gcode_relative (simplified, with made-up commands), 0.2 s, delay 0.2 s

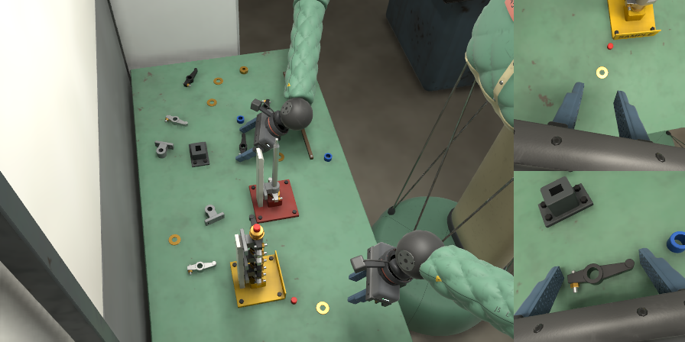R 707 -209 776, 69 -21 -69, -28 -96 0, 98. L 566 348 941, 40 -15 -90, -34 -94 0, 40. Base. Camera 856 728 1981, -12 -56 -82, -98 20 0

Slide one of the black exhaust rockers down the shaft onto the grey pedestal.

T1 G91 G1 X0.6 Y-0.3 Z-0.2 A-0.1 B0.1 C0.0 S70.9
